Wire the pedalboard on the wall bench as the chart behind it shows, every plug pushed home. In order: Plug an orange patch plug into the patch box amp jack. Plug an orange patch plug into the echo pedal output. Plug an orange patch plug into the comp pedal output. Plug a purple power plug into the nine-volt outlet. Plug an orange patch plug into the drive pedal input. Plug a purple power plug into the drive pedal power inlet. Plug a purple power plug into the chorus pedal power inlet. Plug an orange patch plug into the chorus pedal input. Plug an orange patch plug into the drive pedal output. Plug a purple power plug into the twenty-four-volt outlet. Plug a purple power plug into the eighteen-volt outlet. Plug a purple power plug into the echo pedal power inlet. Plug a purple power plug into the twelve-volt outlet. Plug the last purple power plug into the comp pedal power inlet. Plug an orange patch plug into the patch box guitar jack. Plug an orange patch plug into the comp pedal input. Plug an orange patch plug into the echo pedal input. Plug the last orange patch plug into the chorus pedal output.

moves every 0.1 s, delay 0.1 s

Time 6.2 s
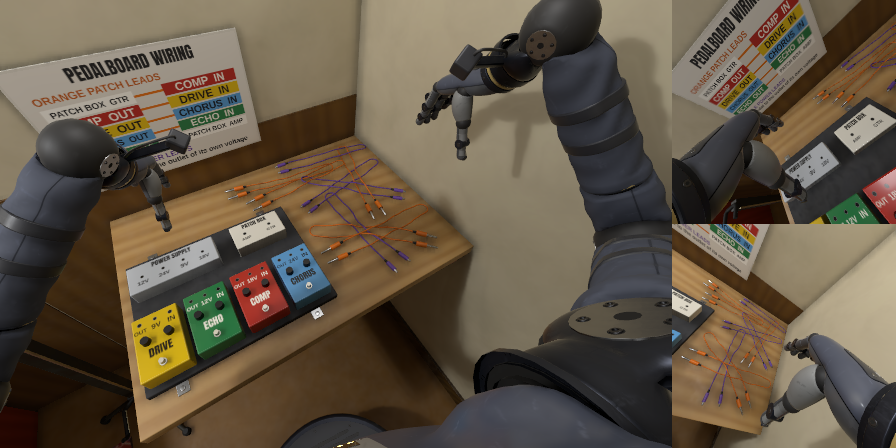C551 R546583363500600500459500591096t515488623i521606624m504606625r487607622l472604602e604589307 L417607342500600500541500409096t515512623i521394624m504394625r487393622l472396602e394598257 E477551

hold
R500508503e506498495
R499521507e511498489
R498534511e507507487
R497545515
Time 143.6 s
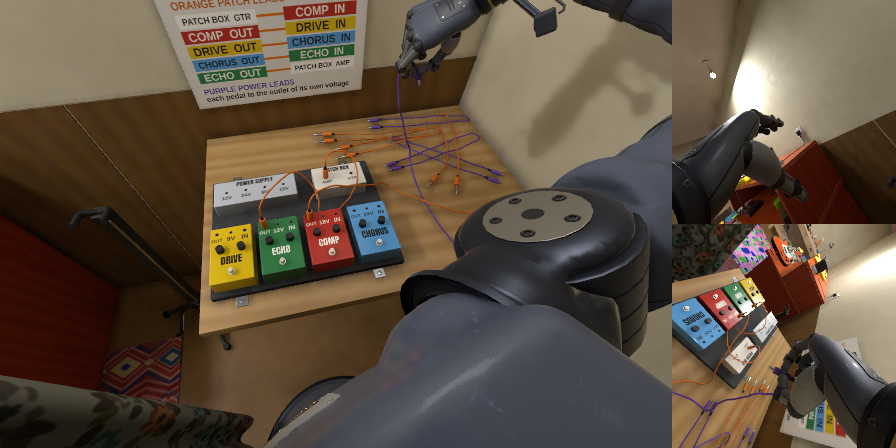C555 R529577381482592534408497461000t519536606i518556608m507545563r490543555l478542550e605541316 L368581265441550563534587464096t515512623i521394624m504394625r487393622l472396602e416617155 E458555

R458502503509485505500t501509495i502491494
R459503503509485505500
R459505502509485506500
R460508501508485507500
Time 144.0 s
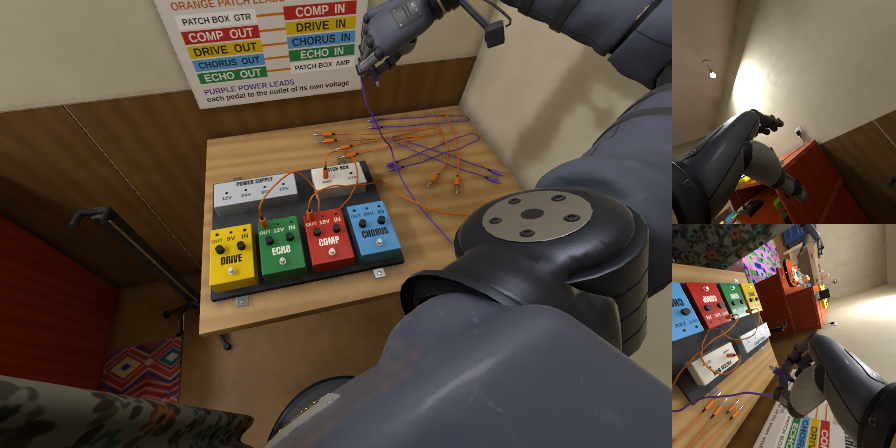C555 R511579382467586540420497440000t519535606i519555608m507545563r490543555l478542550e597551327 L368581265441550563534587464096t515512623i521394624m504394625r487393622l472396602e416617155 E458555

R461511499508485507500
R462514497507485507500
R463517496507485508500
R464519496506484508500
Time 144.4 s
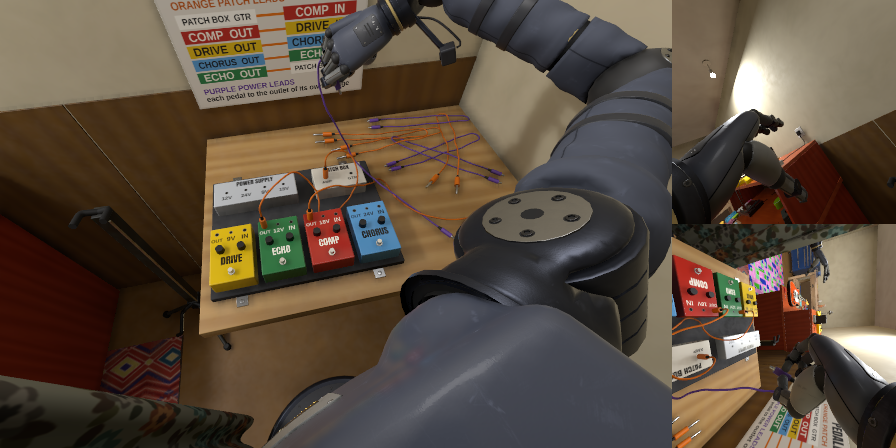C555 R493584381449577539436497423000t519535606i519555608m507545563r490543555l478542550e589560335 L368581265441550563534587464096t515512623i521394624m504394625r487393622l472396602e416617155 E458555

R465521495506484508500e478519514
R465522494505485509500
R466522493505485509500
R467523492505485509500
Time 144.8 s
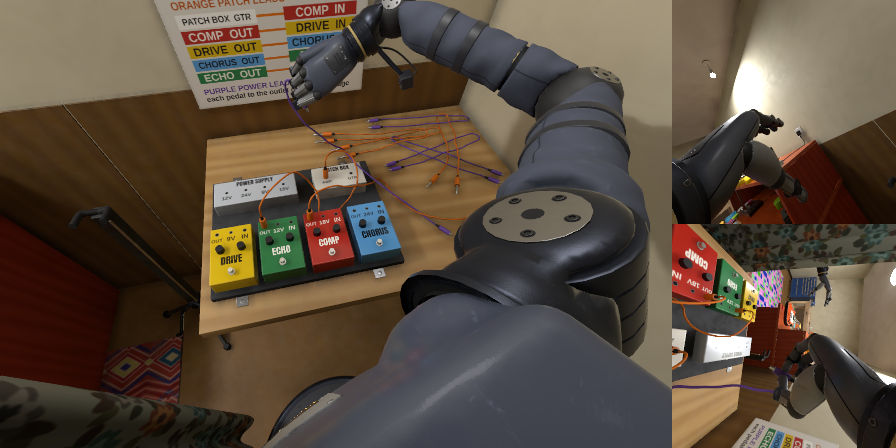C555 R478592379433567532454497411000t519535606i519555608m507545563r490543555l478542550e581566340 L368581265441550563534587464096t515512623i521394624m504394625r487393622l472396602e416617155 E458555

R468524491504485509500
R469526490503485509500
R471528489503485510500
R475533490502485510500
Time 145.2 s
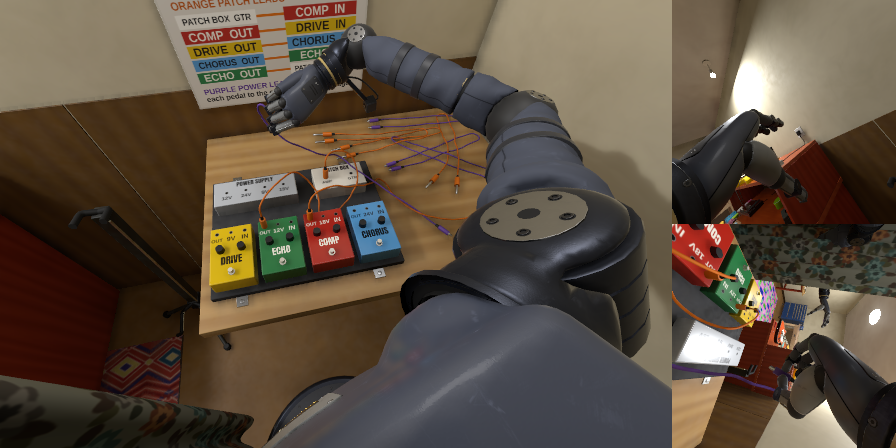C555 R462603373417554516480497402000t519535606i519555608m507545563r490543555l478542550e565580344 L368581265441550563534587464096t515512623i521394624m504394625r487393622l472396602e416617155 E458555

R480537491502485509500
R484541492501485509500
R488543494501486509500
R493538498501489507500
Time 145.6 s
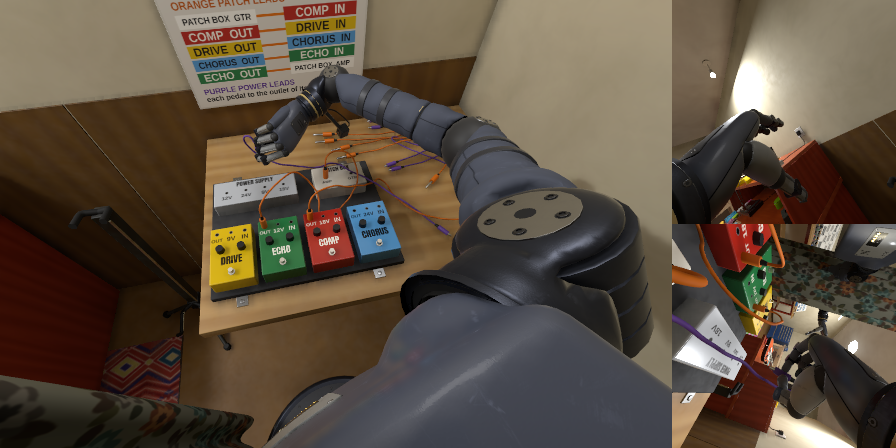C555 R453620369409541496503497400000t519535606i519555608m507545563r490543555l478542550e549591343 L368581265441550563534587464096t515512623i521394624m504394625r487393622l472396602e416617155 E458555

R497529500501492505500t500510495i502490494
R500515500t501512493i503488492
R500504499500499500500t500512494i502488493
R501500500t500510495i502490494
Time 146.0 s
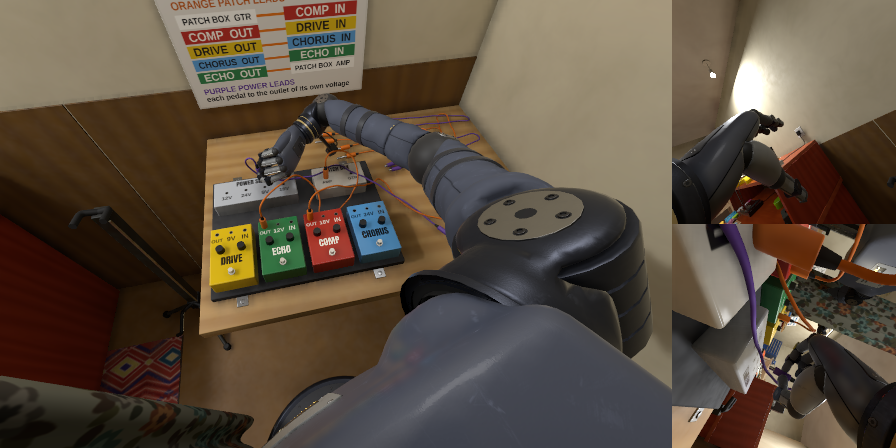C555 R452630368407534487513498401000t518535606i519555608m507545563r490543555l478542550e542594342 L368581265441550563534587464096t515512623i521394624m504394625r487393622l472396602e416617155 E458555

hold
hold
hold
hold
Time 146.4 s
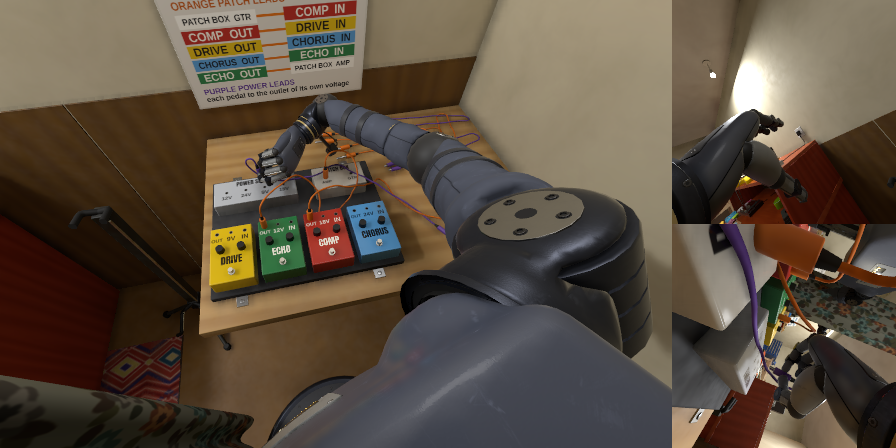C555 R452630368407535487513498401000t518535606i519555608m507545563r490543555l478542550e542594342 L368581265441550563534587464096t515512623i521394624m504394625r487393622l472396602e416617155 E458555

R495507497
R490513495
R492513496
R497508499
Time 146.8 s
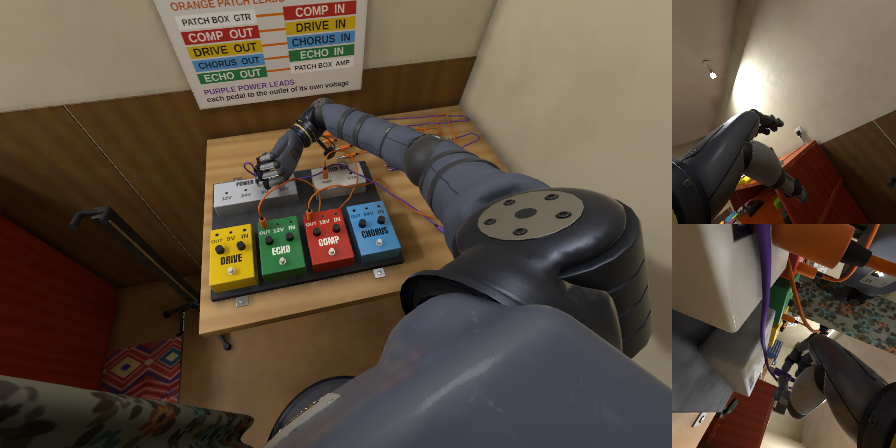C555 R450633367407535487513498401000t518535606i519555608m507545563r490543555l478542550e540595342 L368581265441550563534587464096t515512623i521394624m504394625r487393622l472396602e416617155 E458555

R500505500
R501504500
R502502500
R502501501
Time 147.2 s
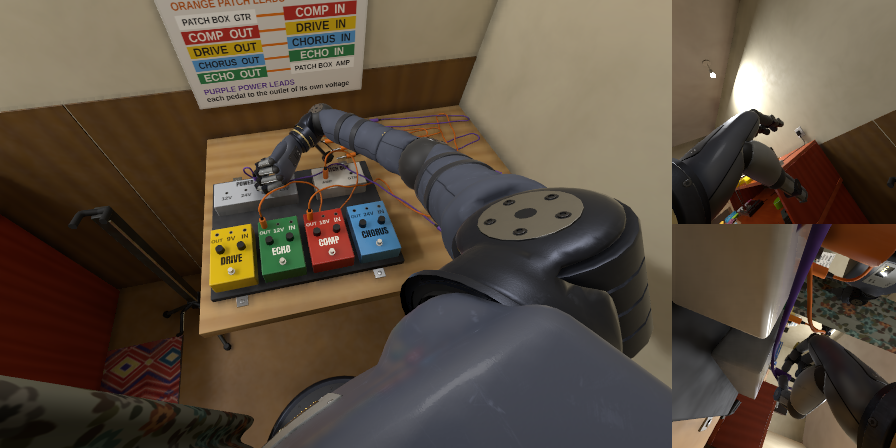C555 R450635367407535487513498401000t518535606i519555608m507545563r490543555l478542550e538596341 L368581265441550563534587464096t515512623i521394624m504394625r487393622l472396602e416617155 E458555

R503500502
R503500502
R503500502
R503500501
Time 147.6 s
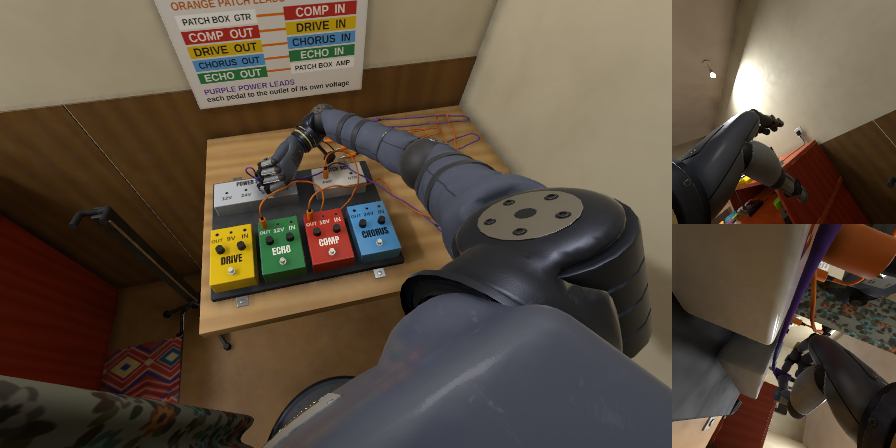C555 R451636368407535487513498401000t518535606i519555608m507545563r490543555l478542550e539596341 L368581265441550563534587464096t515512623i521394624m504394625r487393622l472396602e416617155 E458555

R503500501
R503501501
R502501500
hold
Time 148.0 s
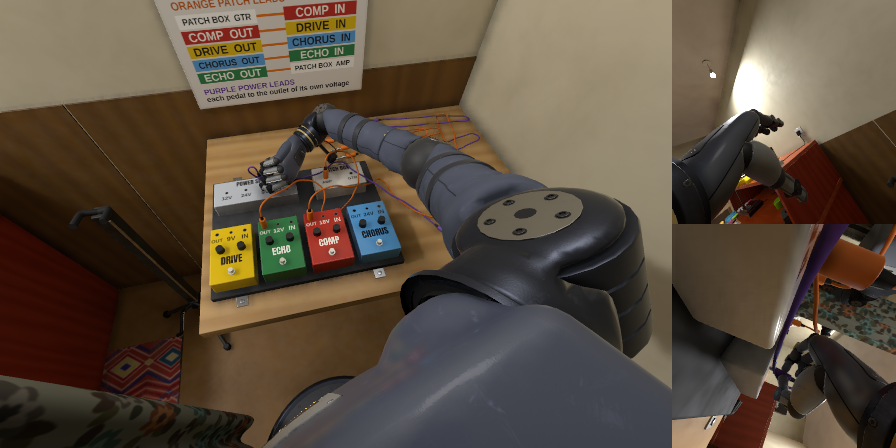C555 R452636368407535487513498401000t518535606i519556608m507545563r490543555l478542550e539596341 L368581265441550563534587464096t515512623i521394624m504394625r487393622l472396602e416617155 E458555

Rt501512494i502488493
R500501501t501510495i502490494
Rt501511494i502489493
Rt501513493i501486491
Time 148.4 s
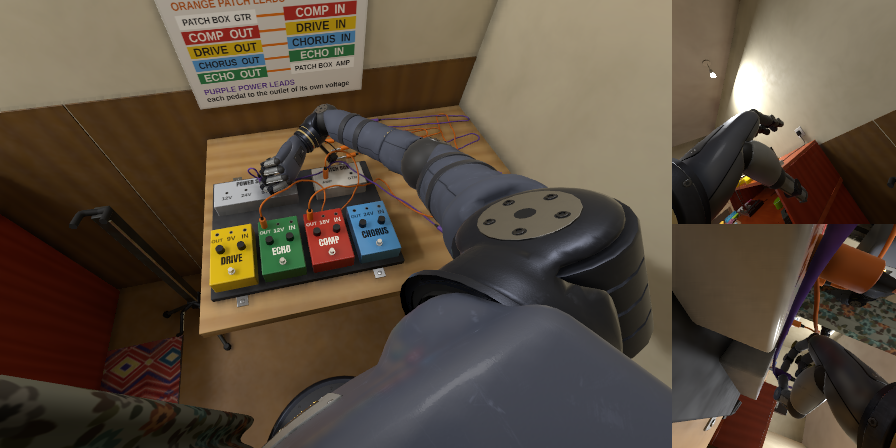C555 R452636368407535487513498401000t518536606i520556609m507545563r490543555l478542550e539596342 L368581265441550563534587464096t515512623i521394624m504394625r487393622l472396602e416617156 E458555

Rt502515491i503485490
R500501500t501514492i503486491
R500503501t502516491i504484489
R500505503t502518489i503482487
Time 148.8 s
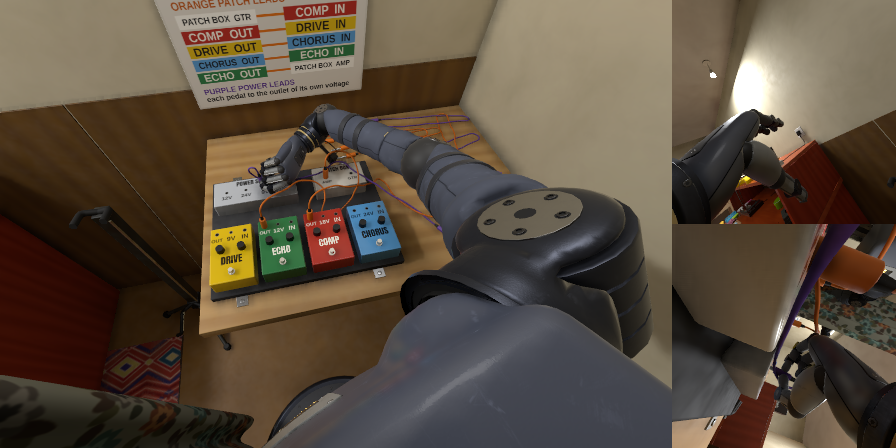C555 R452636368407535487513498401000t518536606i519556609m507545563r490543555l478542550e539596342 L368581265441550563534587464096t515512623i521394624m504394625r487393622l472396602e416617155 E458555

R499507503t503520488i505480486
R500508503t503521487i505479485
R501509503
R501511503
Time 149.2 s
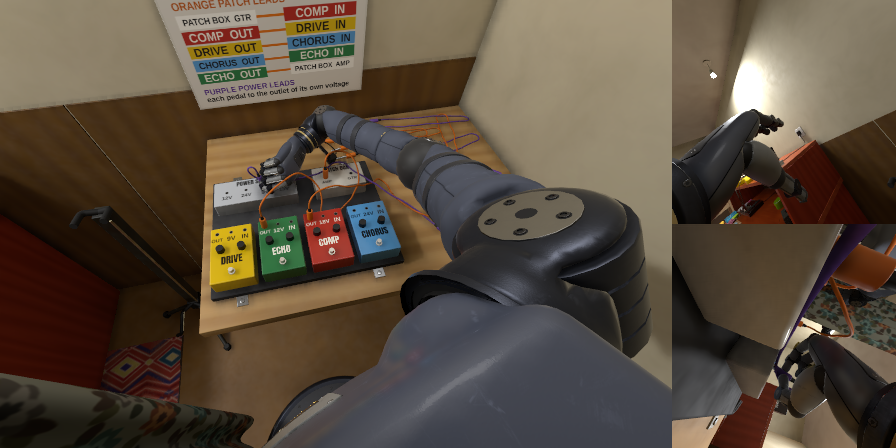C555 R452637369407534487513498401000t518537606i518556609m507545563r490543555l478542550e536596342 L368581265441550564534587464096t515512623i521394624m504394625r487393622l472396602e416617156 E458555

R501511503
hold
hold
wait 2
R502511503
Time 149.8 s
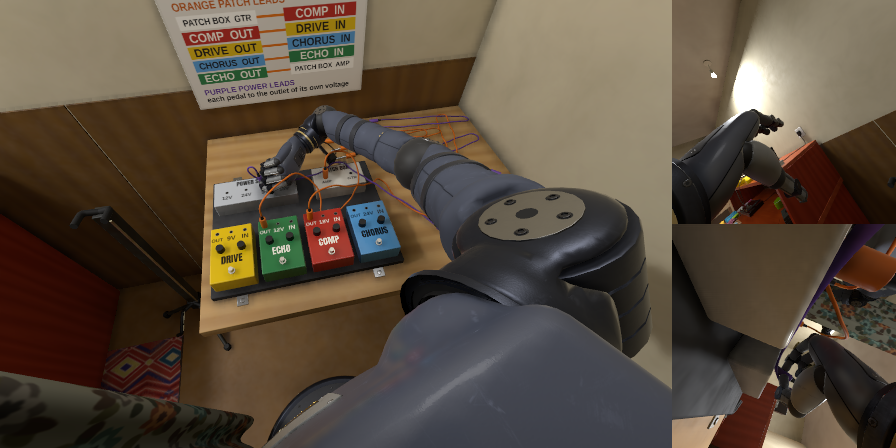C555 R451637370407534487513498401000t517537606i518556609m507545563r490543555l478542550e536596342 L368581265441550564534587464096t515512623i521394624m504394625r487393622l472396602e416617156 E458555

R502511504
R503511504
R504511504
R504511504
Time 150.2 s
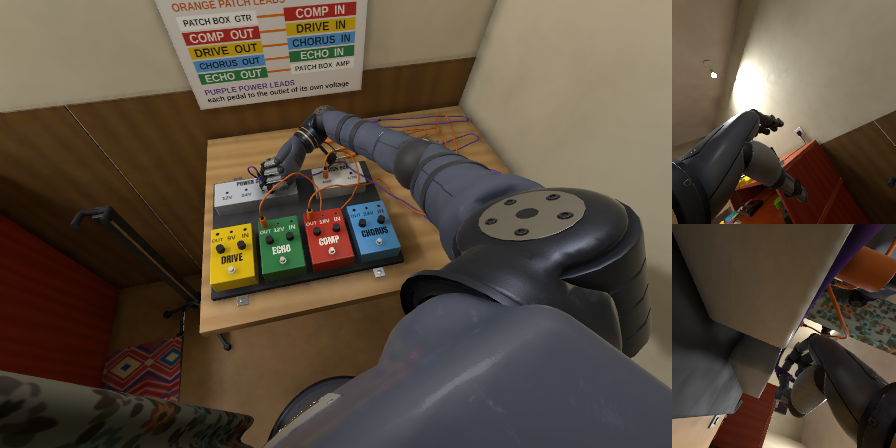C555 R452637370407534487513498401000t517537606i518556609m507545563r490543555l478542550e536596343 L368581265441550564534587464096t515512623i521394624m504394625r487393622l472396602e416617157 E458555

hold
R502511504
R500512503
R499512503
R498512503
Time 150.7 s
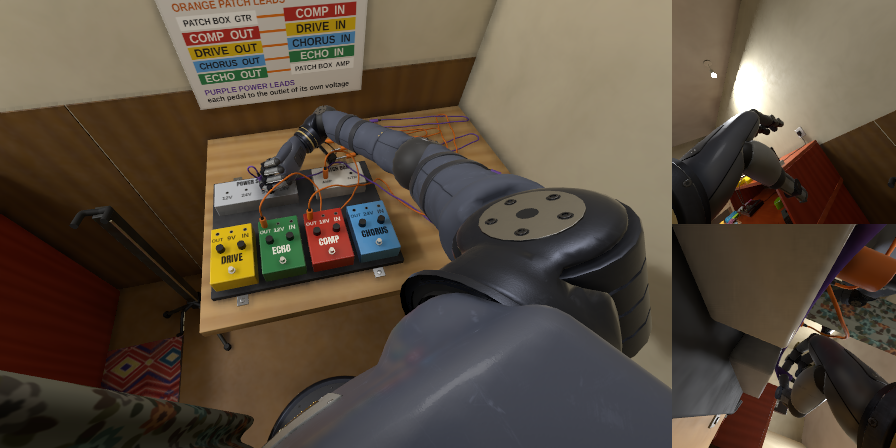C555 R451637370407534487513498401000t517538606i518556609m507545563r490543555l478542550e535596343 L368581265441550564534587464096t515512623i521394624m504394625r487393622l472396602e416617157 E458555

hold
hold
R502511502
R503511502
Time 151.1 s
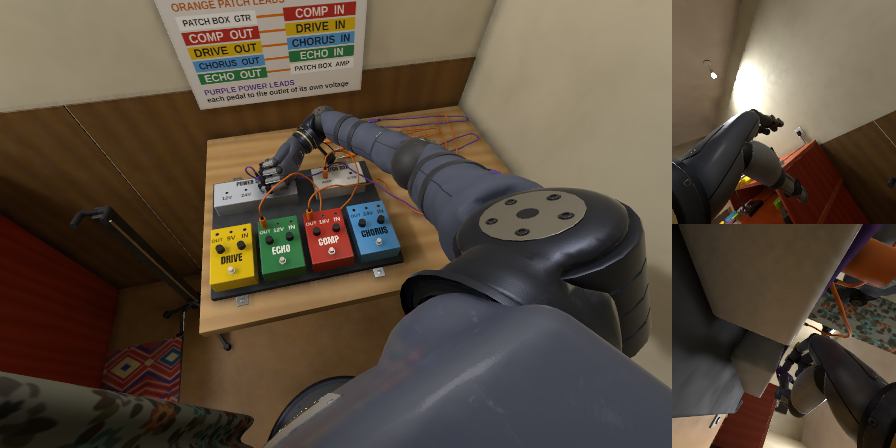C555 R451638370407534487513498401000t517537606i518556609m507545563r490543555l478542550e534596342 L368581265441550564534587464096t515512623i521394624m504394625r487393622l472396602e416617156 E458555

R503511502
R504511502
hold
hold
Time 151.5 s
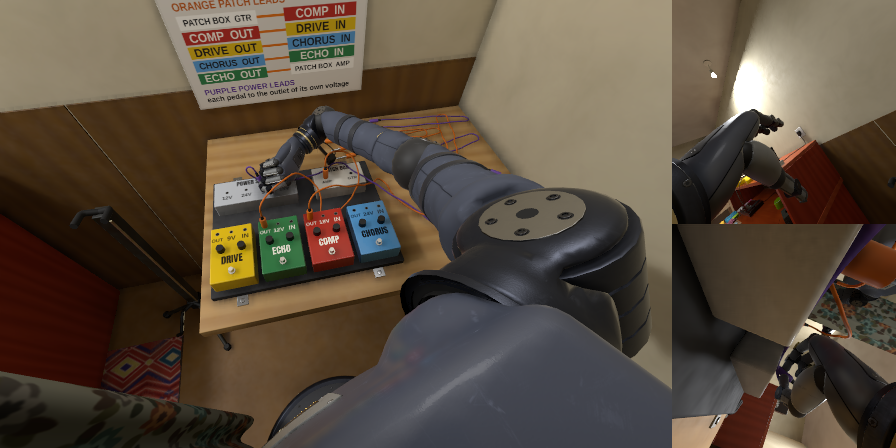C555 R451638370407534487513498401000t517537606i518556609m507545563r490543555l478542550e535596342 L368581265441550564534587464096t515512623i521394624m504394625r487393622l472396602e416617156 E458555

hold
hold
hold
R503511503
R504511504
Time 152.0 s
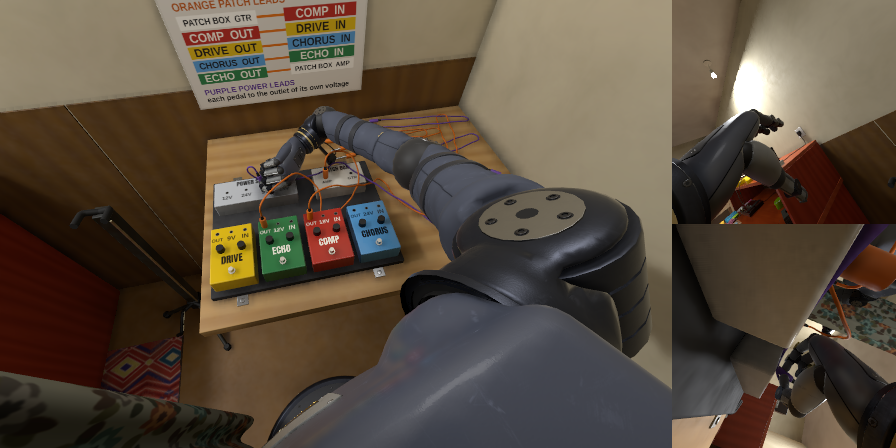C555 R451638370407534487513498401000t517537606i518556609m507545563r490543555l478542550e535596342 L368581265441550564534587464096t515512623i521394624m504394625r487393622l472396602e416617156 E458555

R504511504
R505512504
hold
hold
